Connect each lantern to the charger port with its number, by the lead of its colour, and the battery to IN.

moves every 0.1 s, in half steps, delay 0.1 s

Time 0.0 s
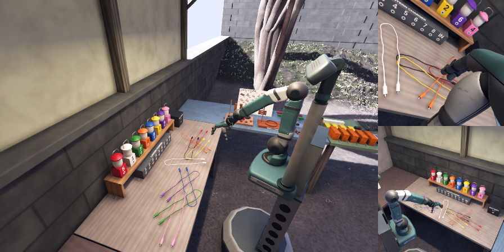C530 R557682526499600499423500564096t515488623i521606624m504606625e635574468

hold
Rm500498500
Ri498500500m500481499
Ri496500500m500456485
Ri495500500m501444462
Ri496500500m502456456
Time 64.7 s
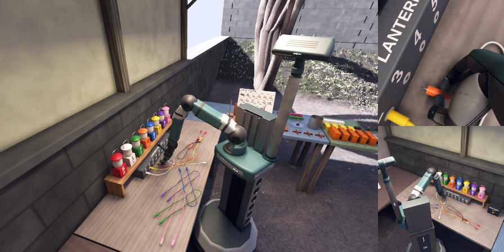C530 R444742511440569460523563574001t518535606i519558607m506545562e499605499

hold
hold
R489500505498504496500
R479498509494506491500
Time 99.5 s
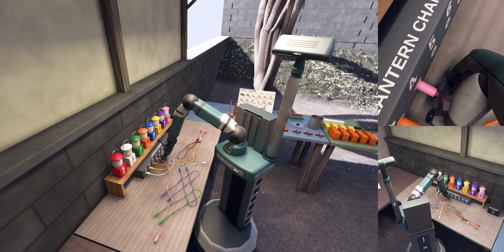C530 R444742525442572461524560576003t517531607i519554608m507543574e501607506

R479496502t502517492i503487491m500500497
R475494504t503520488i504482487m500500497
R476494505502498501500i504483489m500500497
Rm500500497
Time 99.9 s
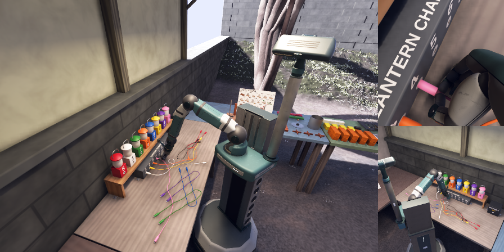C530 R443742525443572461525560576000t518538604i519554606m507543571e501608506

Ri504482489m500500497
Rt502517489i504481488m500500497
hold
Rt502511493i503488492m499500500
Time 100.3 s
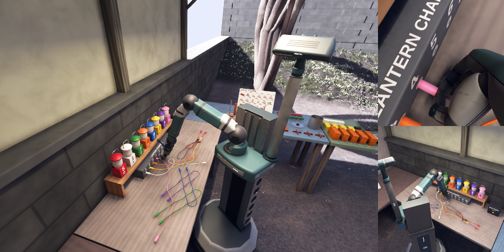C530 R443742525443572461525560576000t517538605i519554607m507543567e501608506

R479496505t501500500i500501498m500501503
R483496503t500492503i499510501m500500505
R490496503500500500500t500489503i498512501m500500503
R500496503t500488504i498511502m500500502
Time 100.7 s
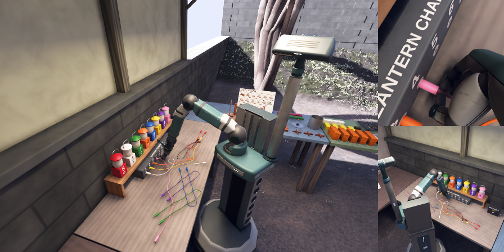C530 R443742525442572461524560576004t517533607i518560606m507544571e501607506

R514494505500502500500t500495500i498510503m500500502
R533482506498504499500t500500499i500502501m500500503
R545468516501504498500i500498500
R561466535504500498500
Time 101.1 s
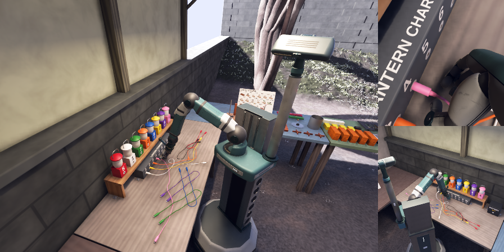C530 R448738527442572463526560575012t517529607i517567608m506543574e504602507

R578470556510496497500
R586480572512490497500
R588492583516484495500
R589498589517482493500
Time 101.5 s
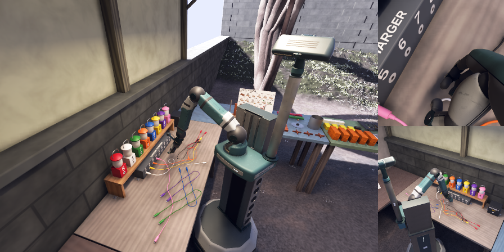C530 R466733541446577466523552582010t517529606i517565608m506543574e514596516

R590498590517482490500
R593496587518482489500
R594496585518482489500
R597496585518484489500
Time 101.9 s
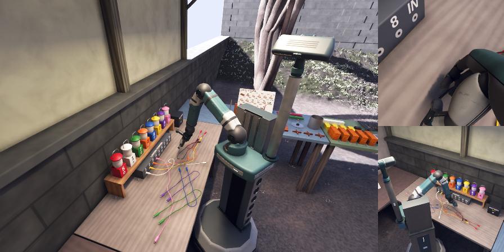C530 R485733560457585470514539591010t517529606i517565608m506543574e526595526

R598496583518484486500
R600496580516482485500
R600496580516482482500
R600496577516480482500
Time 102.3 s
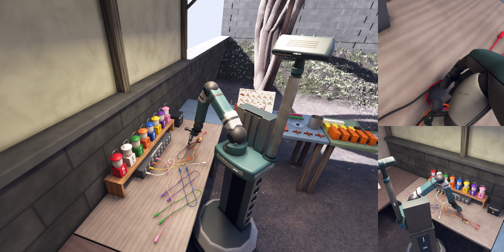C530 R506733577470592476506527596010t517529606i517565608m506543574e538595534

R599498574514480481500
R595498566513482482500
R584496558512484484500
R562498540508488489500
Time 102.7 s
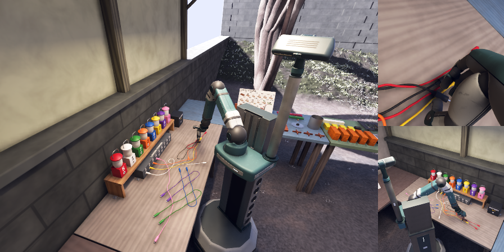C530 R526732591485597482496518598010t517529606i517565608m506543574e549595540

R540498527506494492500
R521500512502496497500
hold
R503500500500500500500
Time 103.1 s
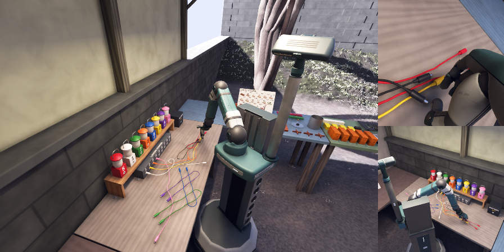C530 R531732595489598484493516599010t517529606i517565608m506543574e552596541

hold
hold
R497502500498494496500
R493506500494484491500
R486514502489472485500
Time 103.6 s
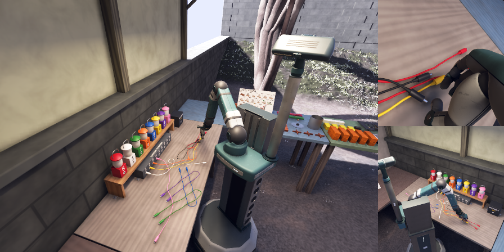C530 R531732595492598482490517598010t517529606i517565608m506543574e551596541

R483522503485460479500
R479526505482448474500
R478530504480442476500
R484536498482450480500
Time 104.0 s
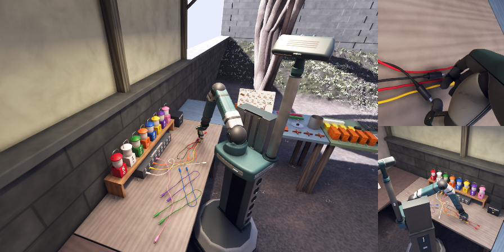C530 R528737595515595472464532588010t517529606i517565608m506543574e547603544

R492540494486464485500
R499534492493480493500
R503524492
R507524490
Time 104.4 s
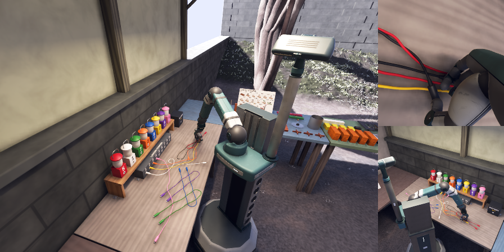C530 R527743595530591471448541575008t517529606i518561605m506543574e545608546

R507524490i499506504
Ri498508505
Ri498511506
Ri497513507
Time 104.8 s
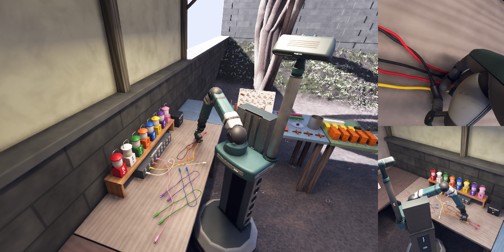C530 R527744594529592472448540576006t517529606i519557604m506543574e545609546

Ri497516507
Ri497516507
Ri497517507
Ri497518507
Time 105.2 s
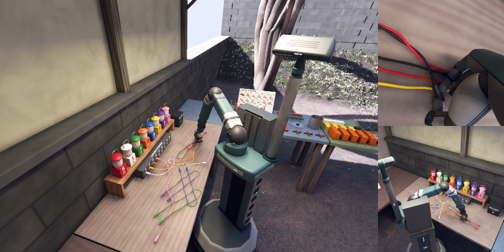C530 R527744593529592472448540575007t517529606i519559606m506544574e545609546

R507518500i497519506
Ri497519506
Ri497516505
hold
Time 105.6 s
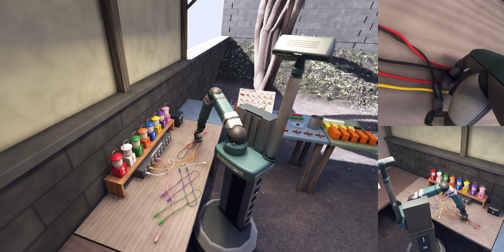C530 R527745593529591472448540575013t517529606i517570610m506544574e545609547

Ri499508503
Ri499506502
R507508500i499504502
R507500500i499503502
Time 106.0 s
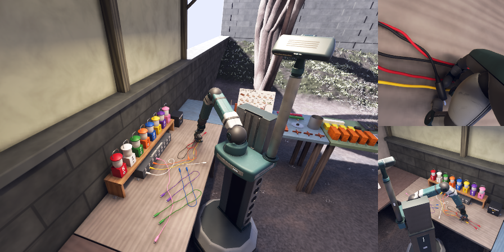C530 R527745593530591471448541575013t517529606i517571609m506544574e545609547

R507492500497504500500i500502502
R506486502505518506500i500500501
R508484503515532513500i500498500
R506492502522544521500i501494498
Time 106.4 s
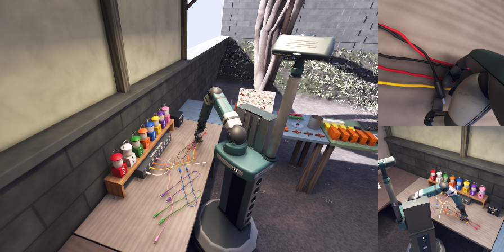C530 R527743594525593471453537580014t517529606i516572611m506544574e546606545

R505500504524552528500i501494497
R502504504527552532500i501495497
R503506502527550534500
R504514501524546535500
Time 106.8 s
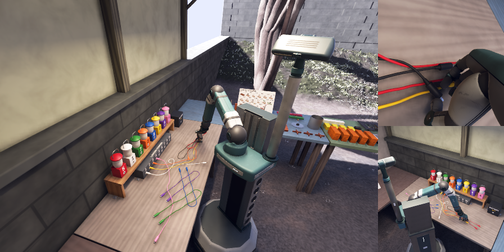C530 R527743595496599485481514597011t517529606i517566608m506544574e548605546

R503520502519538531500i500499500
R502522501513522519500
R502520501
R500514500
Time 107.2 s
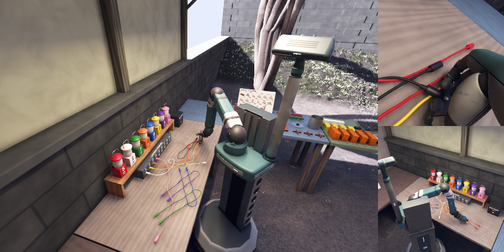C530 R527747596476597500502500600010t517529606i517565608m506544574e548611548

R500508500
hold
hold
hold
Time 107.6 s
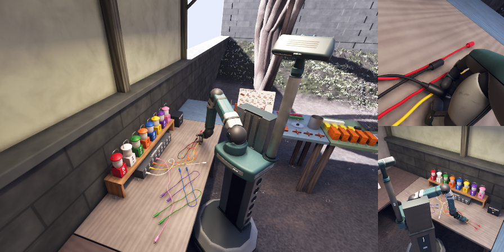C530 R527747596476597501502499600010t517529606i518564607m506544574e548611549

Rt500504500i500496500
hold
Rt500504500i500495500
Rt500503500i500495500
R500504497
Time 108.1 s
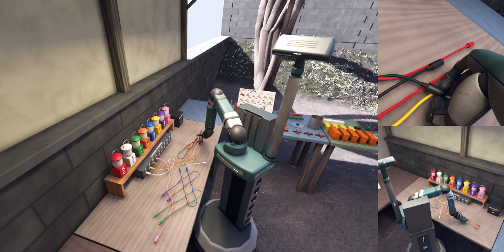C530 R527748596476597501502499600005t517533606i518561608m506544574e548612549

Rt500502500i500501500
Rt500499499i500498499
Rt501501498i501496498m500500498
Rt501503498i501493498m500500497
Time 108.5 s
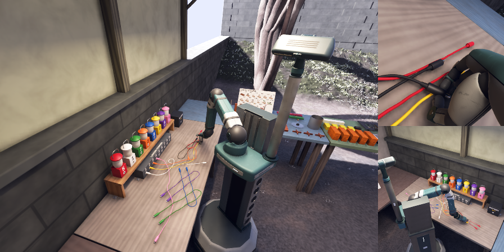C530 R527748596476597501502499600003t517534606i518561608m506544574e548612549

Ri501494498m500500497
Rt500504498i501495498m500500497
Ri501495498m500500497
Rm500500497
